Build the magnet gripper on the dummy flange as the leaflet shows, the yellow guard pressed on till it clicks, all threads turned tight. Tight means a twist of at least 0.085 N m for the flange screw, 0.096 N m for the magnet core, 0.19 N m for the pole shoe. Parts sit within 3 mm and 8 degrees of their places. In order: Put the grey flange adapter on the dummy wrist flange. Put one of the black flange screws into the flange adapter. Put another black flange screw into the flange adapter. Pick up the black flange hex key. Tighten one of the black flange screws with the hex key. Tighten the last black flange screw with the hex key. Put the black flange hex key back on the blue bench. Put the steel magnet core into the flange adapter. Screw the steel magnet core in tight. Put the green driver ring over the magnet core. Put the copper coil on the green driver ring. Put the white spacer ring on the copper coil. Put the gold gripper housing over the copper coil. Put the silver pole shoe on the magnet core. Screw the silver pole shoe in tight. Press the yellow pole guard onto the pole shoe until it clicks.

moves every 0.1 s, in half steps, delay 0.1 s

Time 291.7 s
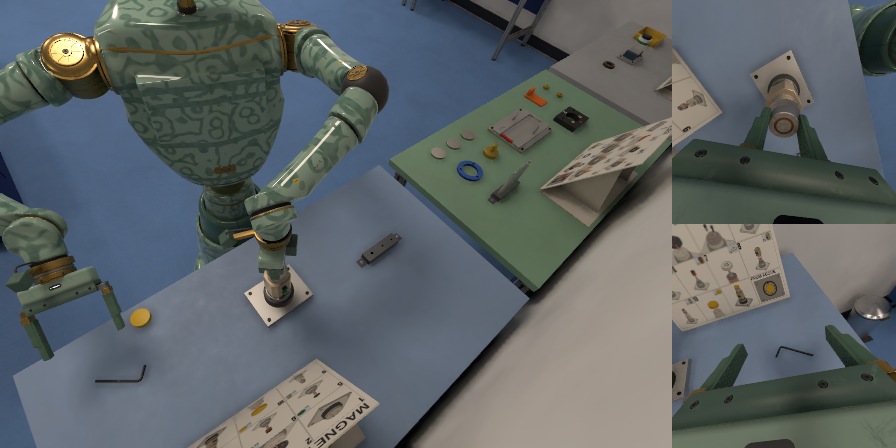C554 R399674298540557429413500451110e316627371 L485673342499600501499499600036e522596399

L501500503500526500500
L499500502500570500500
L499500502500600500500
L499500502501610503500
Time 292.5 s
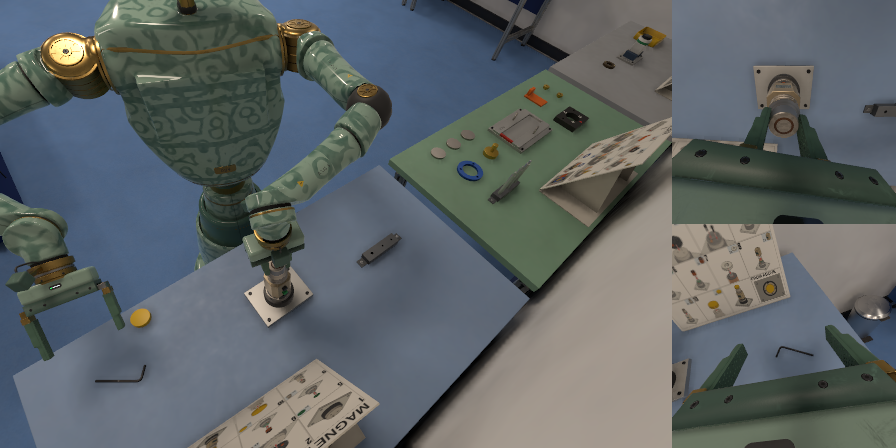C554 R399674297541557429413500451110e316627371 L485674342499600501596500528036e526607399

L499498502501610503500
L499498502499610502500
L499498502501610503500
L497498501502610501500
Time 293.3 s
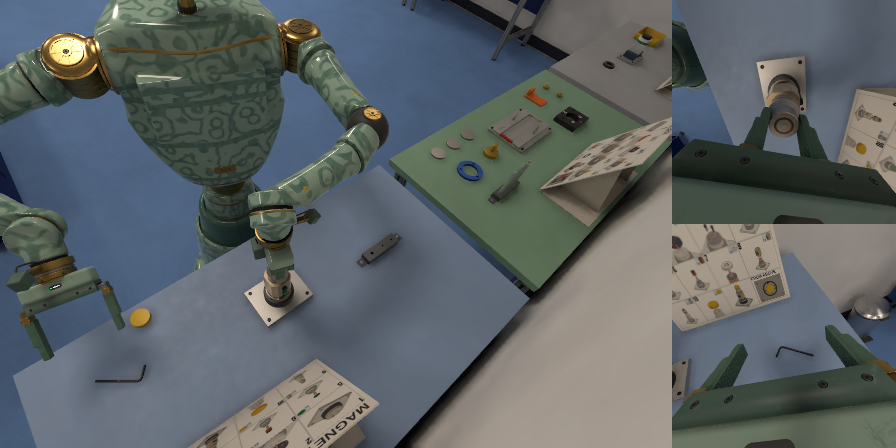C554 R399674297540557429413500451110e316627371 L485674342499600501517502401036e527620399

L499498502501610503500
L499498502502610501500
L498498503500610500500
L499498502499610502500
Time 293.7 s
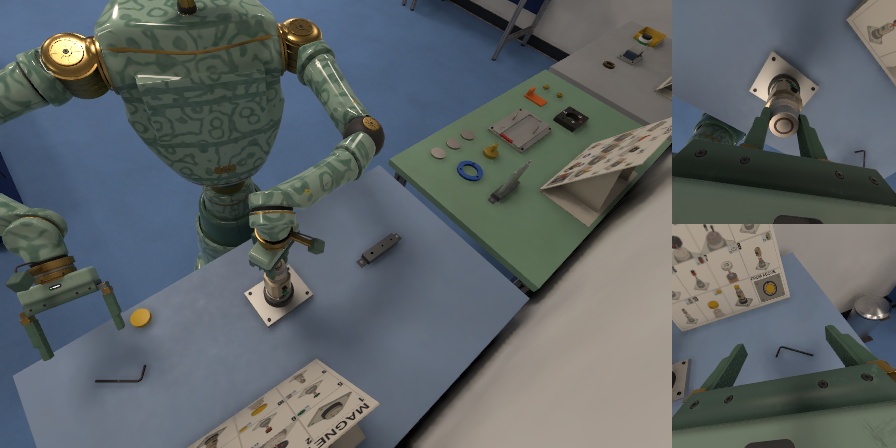C554 R399674297540557429413500451110e316627371 L485674342499600501437501422036e526626400

L499498502500610500500
L498498503499610502500
L501498503499610502500
L501498503499610502500
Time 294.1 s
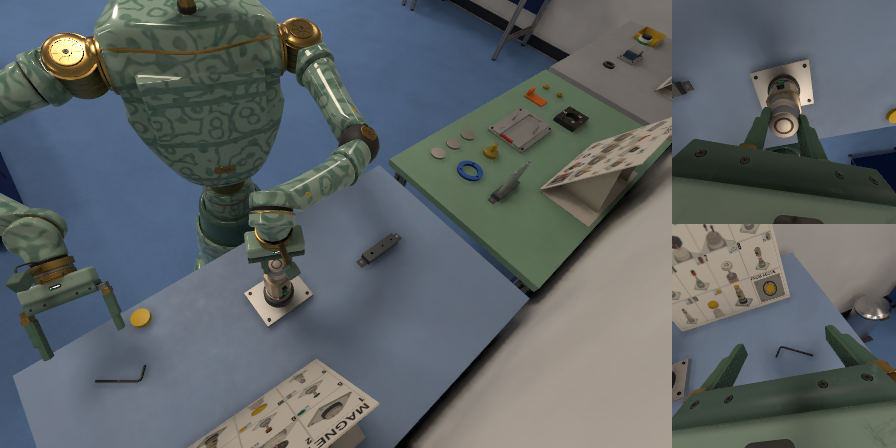C554 R399674297540557429413500451110e316627371 L485674342499600502400499495036e524632400

L501498503499610502500
L501498503499610502500
L501498503499610502500e485532502
L501500503501610503500
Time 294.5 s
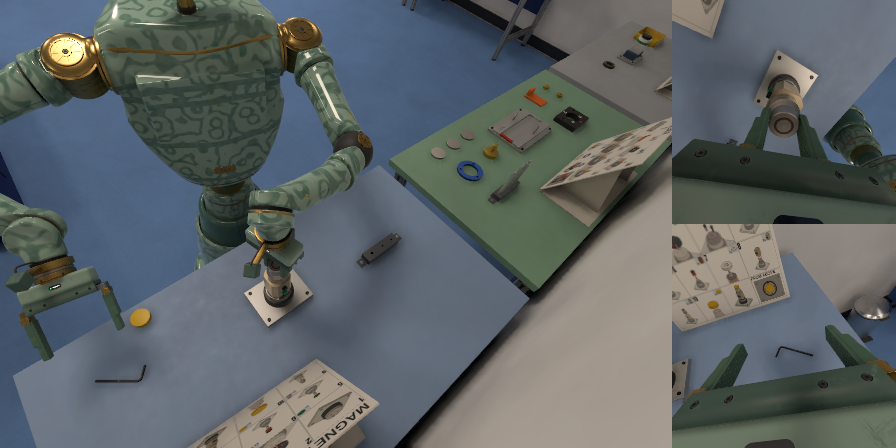C554 R399674297540557429413500451110e316627371 L484674342500600501430499571036e521638400

L501500503501584503500
L501500503502540501500
L502500504502510501500
hold
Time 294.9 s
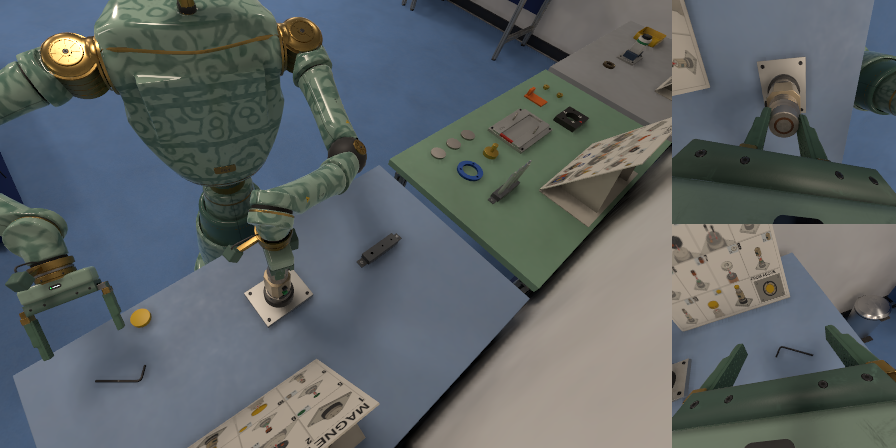C554 R399674297541557429413500451110e316627371 L484674342499600501462499593036e519641400

hold
L502500504502500501514
hold
hold
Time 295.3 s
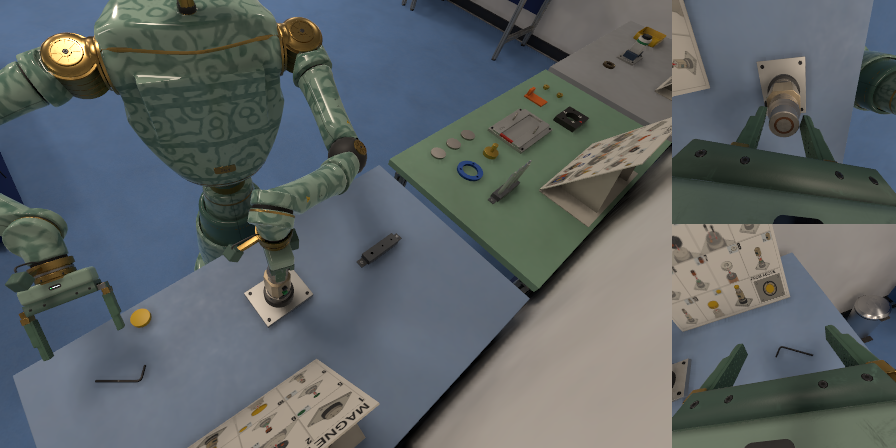C554 R399674298541557429413500451110e316627371 L485674343499600502463498593050e520641400

L500498500500498500500
L498498499500474500500
L497498501500430500500
L499498502500400500500
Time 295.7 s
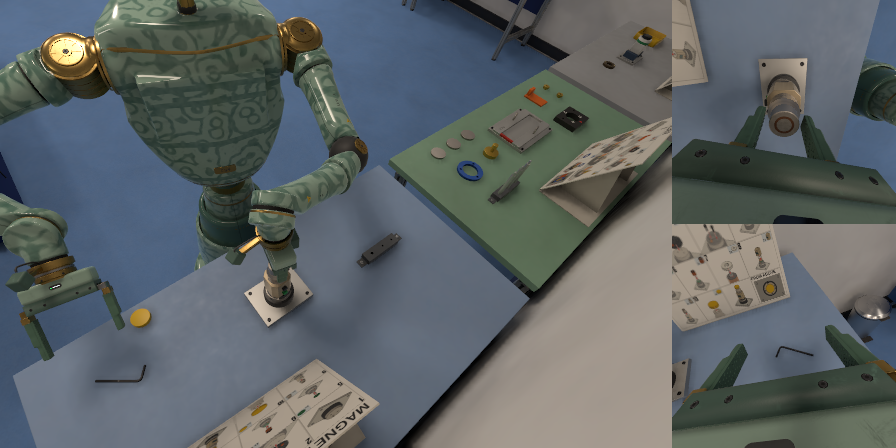C554 R399674298541557429413500451110e316627371 L485674342499600502441498580050e521639400

L501498503500390500500e513476499
L502498501501390498500
L500498500500390500500
L499500502500390500500
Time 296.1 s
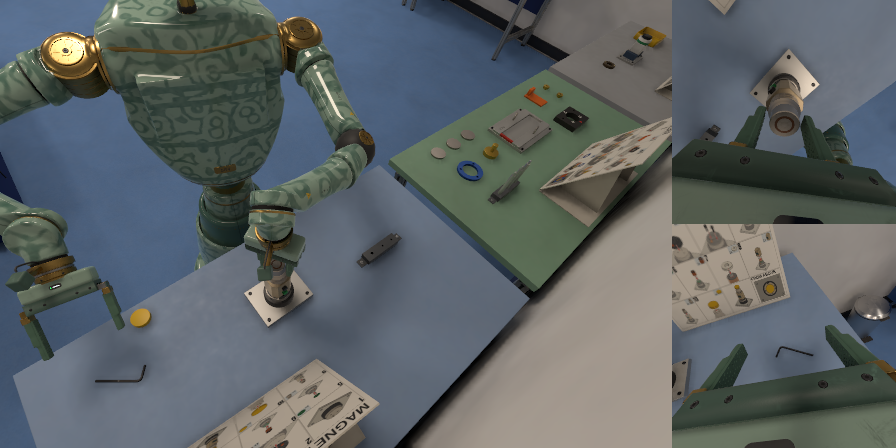C554 R399674298540557429413500451110e316627371 L485674342499600501400499509050e524633400

L499498502500390500500
L500498500500390500500
L500498500502392501500
L499498502502392501500
